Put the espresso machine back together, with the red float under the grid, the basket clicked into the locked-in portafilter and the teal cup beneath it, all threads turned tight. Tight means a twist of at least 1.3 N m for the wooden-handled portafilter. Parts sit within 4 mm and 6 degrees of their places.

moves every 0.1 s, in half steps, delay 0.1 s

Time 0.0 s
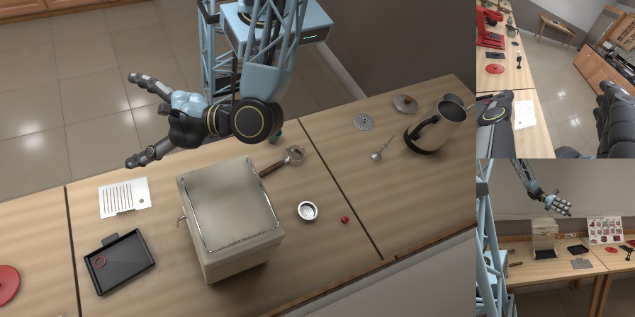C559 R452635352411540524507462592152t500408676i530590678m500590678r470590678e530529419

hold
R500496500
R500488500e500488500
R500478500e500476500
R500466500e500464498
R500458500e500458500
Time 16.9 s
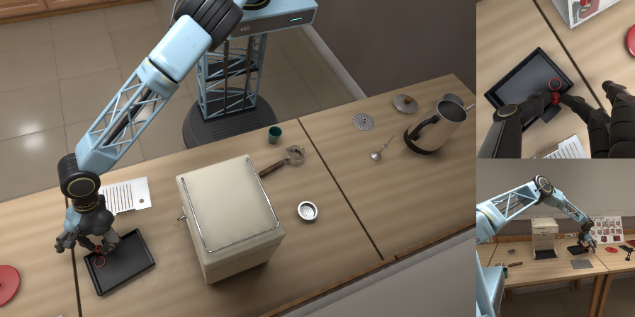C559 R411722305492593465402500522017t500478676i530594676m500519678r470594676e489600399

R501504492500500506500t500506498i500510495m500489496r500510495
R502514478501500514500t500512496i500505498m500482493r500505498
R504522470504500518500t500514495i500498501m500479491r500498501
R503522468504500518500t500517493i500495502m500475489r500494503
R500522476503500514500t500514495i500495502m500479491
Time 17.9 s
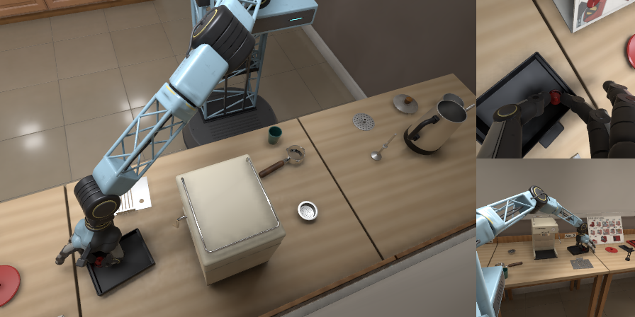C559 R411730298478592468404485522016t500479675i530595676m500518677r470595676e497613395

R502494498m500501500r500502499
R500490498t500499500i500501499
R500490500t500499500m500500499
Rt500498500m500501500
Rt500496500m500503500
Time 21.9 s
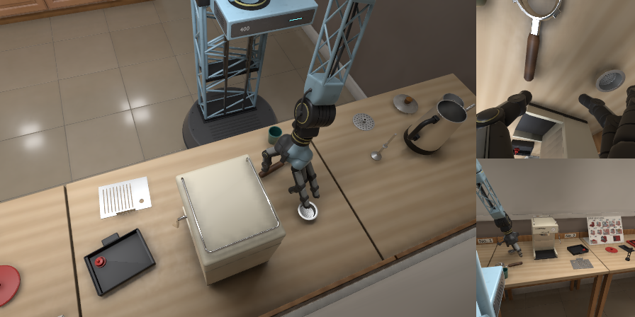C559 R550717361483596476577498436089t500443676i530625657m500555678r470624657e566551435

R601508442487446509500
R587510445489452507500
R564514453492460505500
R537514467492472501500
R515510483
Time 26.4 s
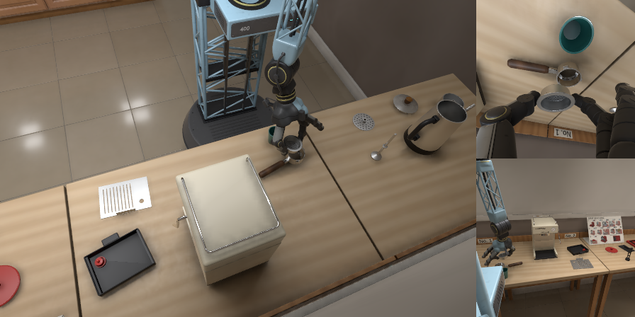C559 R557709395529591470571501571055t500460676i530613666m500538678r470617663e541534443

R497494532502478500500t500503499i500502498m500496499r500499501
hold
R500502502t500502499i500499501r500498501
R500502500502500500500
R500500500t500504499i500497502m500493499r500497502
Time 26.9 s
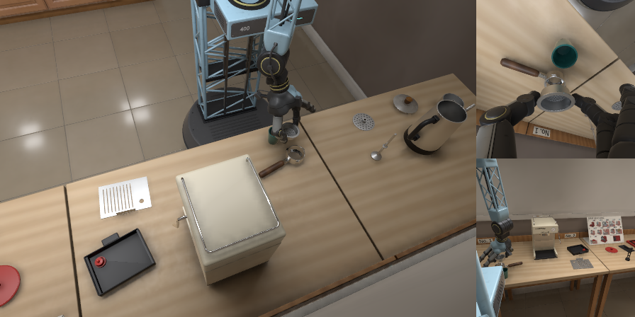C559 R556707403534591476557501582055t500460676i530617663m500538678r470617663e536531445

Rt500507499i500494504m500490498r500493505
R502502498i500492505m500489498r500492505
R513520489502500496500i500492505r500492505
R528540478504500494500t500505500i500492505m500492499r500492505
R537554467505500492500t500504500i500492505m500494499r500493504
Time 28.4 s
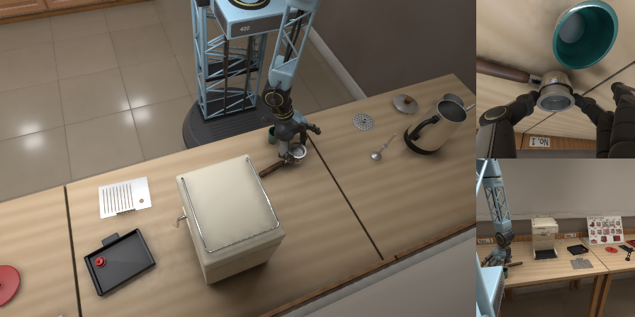C559 R566726395540589481557492582057t500458676i530606671m500539678r470606671e541550426

Rt500498500m500503500
Rt500494500i500504497m500507500r500504497
Rt500491500i500512492m500511500r500512492
Rt500491500i500515490m500507500r500515490
Rt500496500i500513490m500502500r500513490
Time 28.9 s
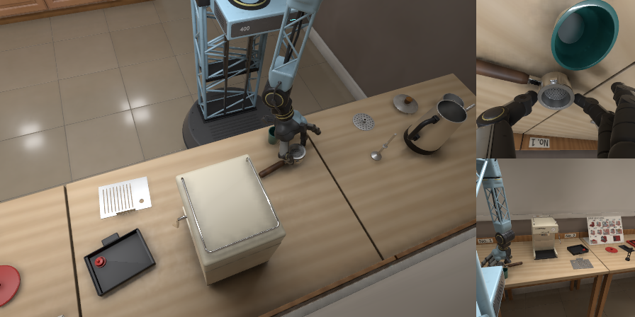C559 R566727395540589481557492582072t500452676i530613666m500547678r470613667e542550425

Rt500500499i500508493r500508493
R500498500t500502500i500505496r500505496
R500490500r500503497
R498484500498500500500t500501500
R498478502492500505500r500501499
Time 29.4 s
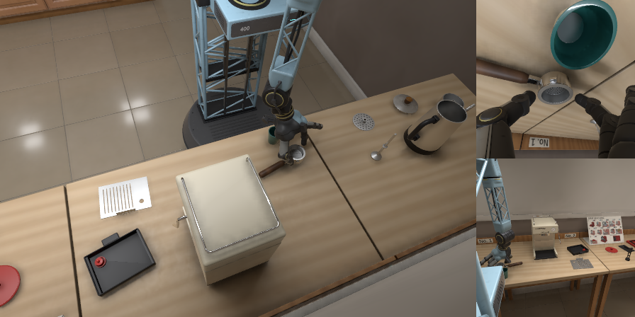C559 R566726395540589481556492582074t500450676i530624657m500548678r470624658e541550426

R500478502487500509500
R504486500i500500499
hold
Ri500501499
R500498500
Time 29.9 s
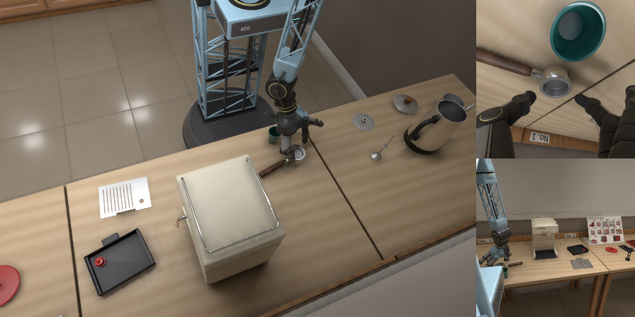C559 R566722395537590476557499582073t500451676i530623658m500547678r470625656e547546431

Rt500502500m500498500
R502496502498500502500t500505500m500495500
R502494502t500509500m500492500
R504492504t500511500m500489500
Rt500512500m500488500
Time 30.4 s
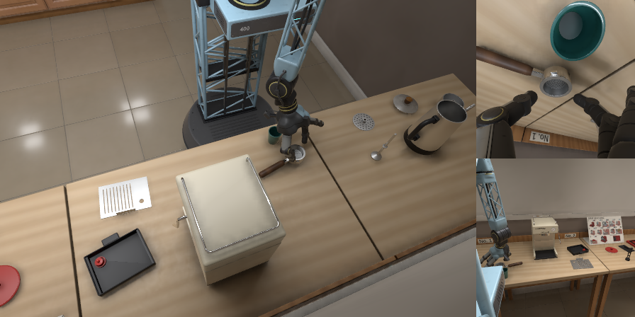C559 R566721395536590475557500582065t500455676i530625657m500543678r470625657e548545432

R500502500t500511500m500489500
R500508500t500507499i500497502m500490498r500497502
R500512500t500501500i500499500m500499500r500500501
R500514500t500503499m500496499
R500518500t500500501i500502499m500502500
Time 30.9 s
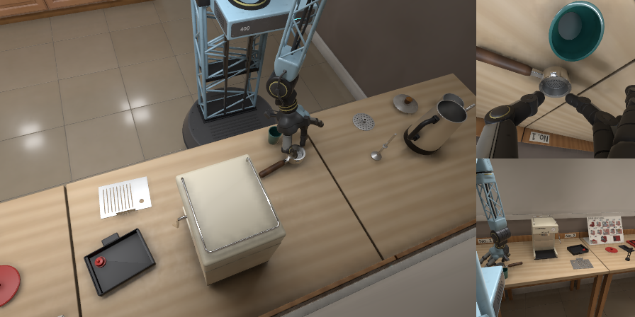C559 R566722396536590475557500582039t500467676i530623658m500529678r470623658e549547431

R500522500t500500501i500501500m500501500
R498524500t500499500m500502501
R498528500i500499500m500503502
R498528500m500504504
R498524500t500498500i500501499m500508505
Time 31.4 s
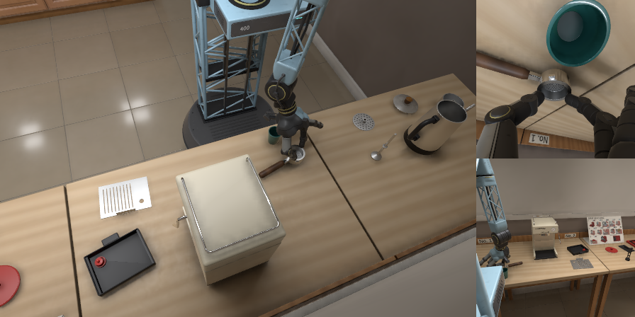C559 R567725396537589475557500582038t500466676i530624658m500527674r470624657e549549429

R498512500t500497500m500510505
R500496500m500512506
R502480500m500513506
R502468500m500513504
R500462500t500500501m500501500
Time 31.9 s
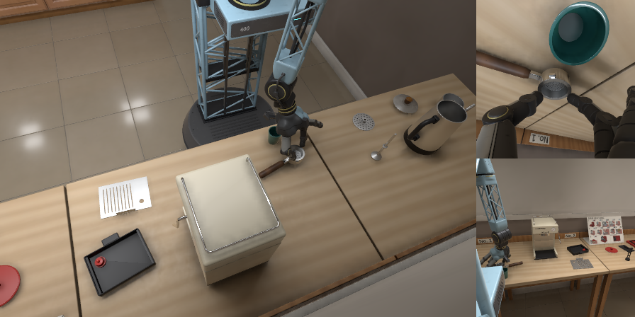C559 R566723396537590475557500582049t500464676i530625656m500536680r470624657e548547431

R500466500m500496498
R500480500t500501500m500494498
R500492500
Rm500498499
hold
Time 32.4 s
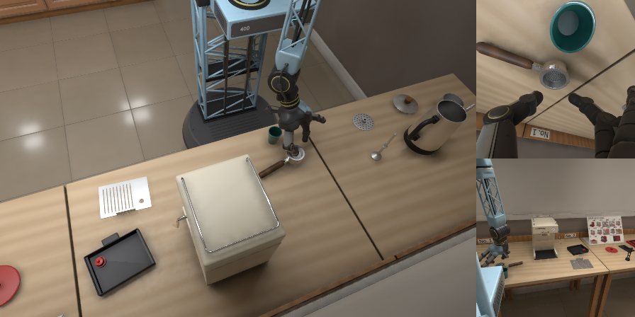C559 R566716396536590475557501582047t500464676i530625656m500535679r470624657e545541436

Rt500499500
Rt500491503i500495504m500508502r500496504
Rt500473506i500484512m500525505r500485512
Rt500455503i500473518m500545503r500473518
Rt500452497i500472517m500545498r500471517
Rt500467495i500480511m500528496r500480510
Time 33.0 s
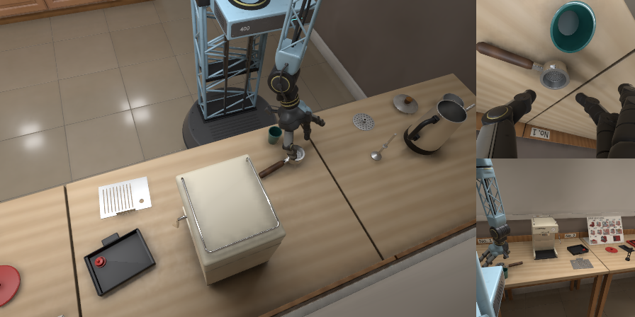C559 R566716396536590475557500582111t500434682i530605671m500567683r470605671e545541436

Rm500516496
Rt500492497
hold
R496498498500502502500t500499499i500497500m500499499r500497500
R481490488497514512500t500503500i500494500m500494500r500494501
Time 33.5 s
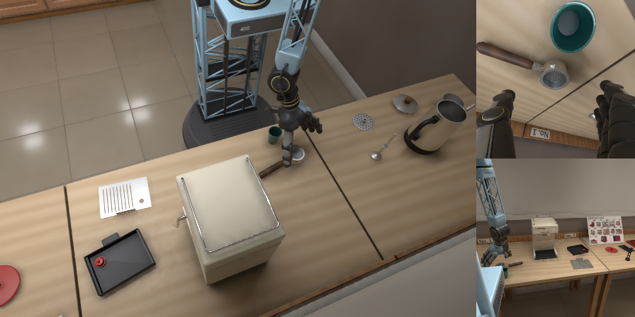C559 R566716396536590475557500582152t500409677i530591678m500591678r470591678e545541436

R462480477494526522500t500507499i500492499m500492499r500492500
R446476469494534526500t500509500i500491500m500491500r500490500
R433478464492538527500t500510499i500490499m500490499r500490499e556486547
R425480460492540529500t500509500i500490500m500490500r500490500e563496541
R421482463490540527500t500507500i500490500m500490500r500490500e577508537
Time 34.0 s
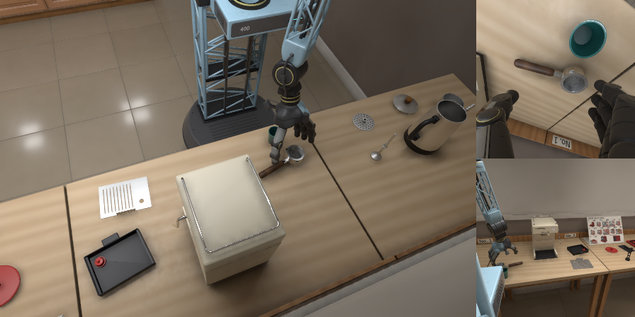C559 R555712389514593465572514567136t500419676i530578678m500578678r470578678e554537445

R417484465488542527500t500506500i500490500m500490500r500489500e592522530
R409488462486544527500t500506499i500489500m500489500r500489500e606538525
R397490459484546527500t500507499i500489500m500489500r500489500
R387492456480548524500t500508499i500489500m500488500r500489500
R381492456478550520500t500509500i500488500m500488500r500489500
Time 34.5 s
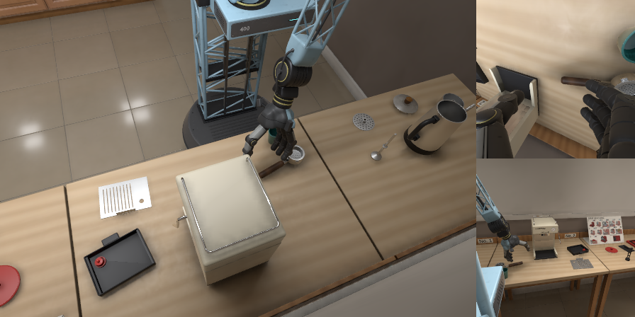C559 R531709380479588458586537534110t500429676i530562678m500562678r470562678e574543450

R377496456479548514500t500509500i500488500m500488500r500488500
R375500457479546508500t500510500i500488500m500489500r500488500
R373502457478544504500t500510500i500489500m500489500r500488500
R375504457480540498500t500511500i500489500m500489500r500489500
R381504458483536493500t500510500i500488500m500488500r500489500
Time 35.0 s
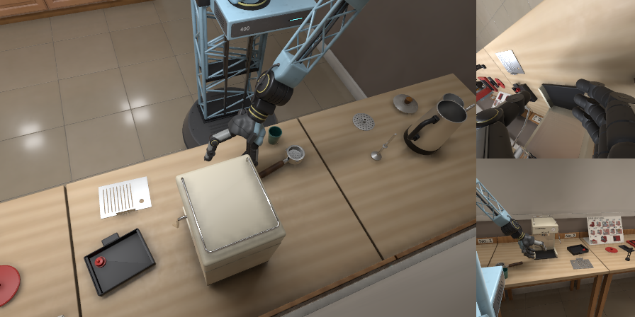C559 R499708369453578458588547490080t500441676i530544678m500545678r470544678e586561440

R391506461485532489500t500510500i500495500m500495500r500495500
R403506464487528487500t500511500i500495500m500495500r500495500
R416504467489522485500t500512500i500496500m500496500r500496500
R424504470491518483500t500512500
R432504470494516481500t500502500i500499500m500498500
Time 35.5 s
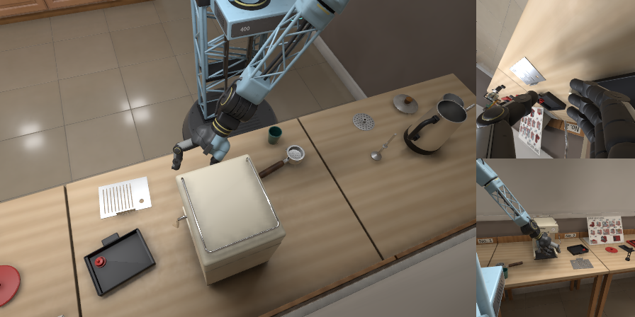C559 R471709360450578462585535460054t500456676i530534678m500534678r470534678e563562424

R436504471496516482500t500510498i500494499m500494499r500494499
R440504471498514482500t500502500i500499500m500499500r500499500
R444504471498512480500t500502500i500499500
R446504471498512480500t500501500i500502500m500502500r500502500
R446502471498512480500t500502500i500502500m500502500r500502500
